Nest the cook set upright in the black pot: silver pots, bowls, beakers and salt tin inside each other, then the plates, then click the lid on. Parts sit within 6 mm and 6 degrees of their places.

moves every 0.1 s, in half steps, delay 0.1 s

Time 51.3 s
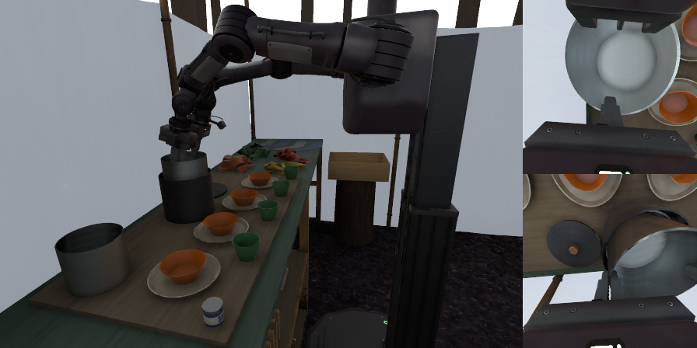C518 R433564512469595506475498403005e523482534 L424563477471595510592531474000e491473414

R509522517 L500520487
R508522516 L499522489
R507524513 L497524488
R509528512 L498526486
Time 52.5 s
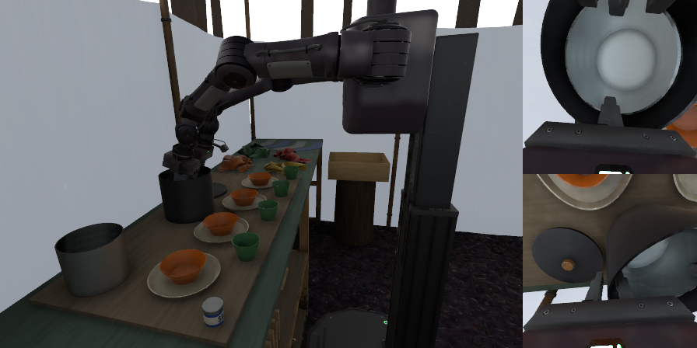C518 R433586514469595505474497403023e522494532 L424586476471595509592531475000e491488418

R505502507 L501502493
R504500501 L504500498
R502500497 L506498505
R503498492 L507498511
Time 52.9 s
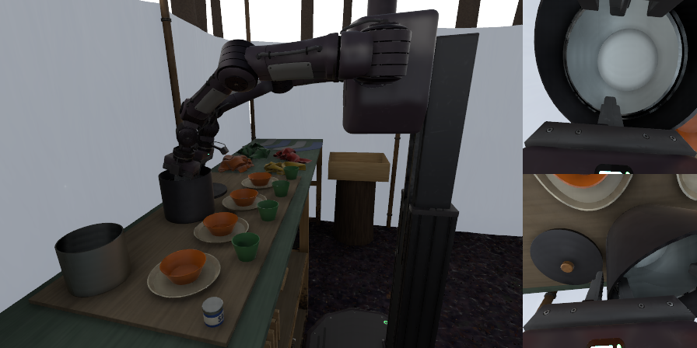C518 R433588514470595506474498403022e522495531 L424587477470595509592531475000e491489420

R503498492
L504496501
L503496500
hold
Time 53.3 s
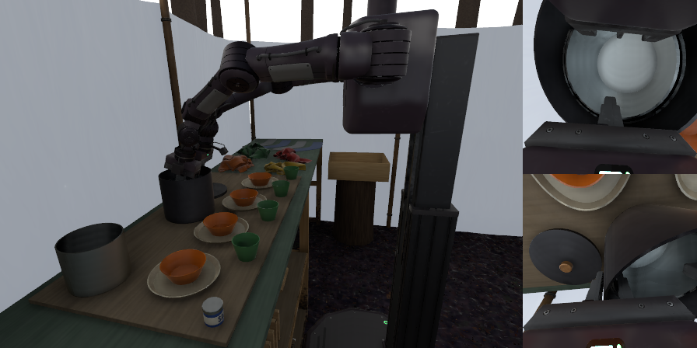C518 R433588513470595507474499404022e521495530 L424587478470595508592531475000e492489421

hold
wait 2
R503498502
R503498505 L504496498
hold
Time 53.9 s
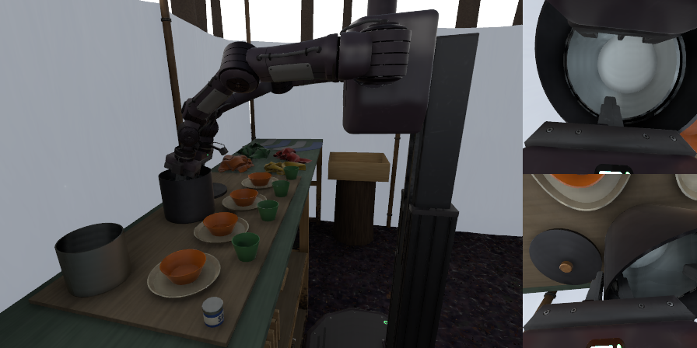C518 R433588513470595507474499404022e521495530 L424587479470595508592531475000e492489422

hold
R504486498 L505478497500500500524
R504472498 L504452495
R504454498 L502426497
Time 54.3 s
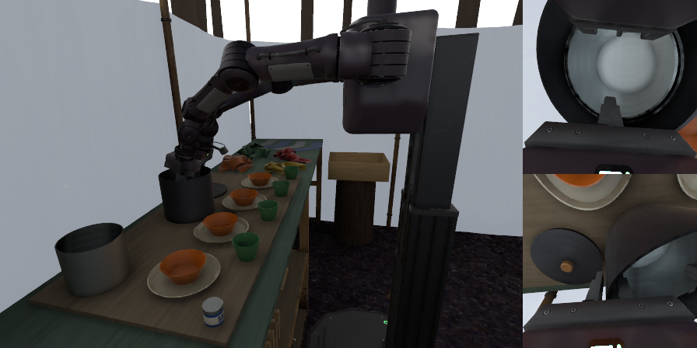C518 R433587514470595507474499404022e522495530 L424585479470595508592531475000e492488421

R506442499 L504412495500498500500
R504432501500498500500 L501422488504484501500
R506434499501494498500 L499444476508470499500
R504452498504486498500e497470490 L494470459508466499500
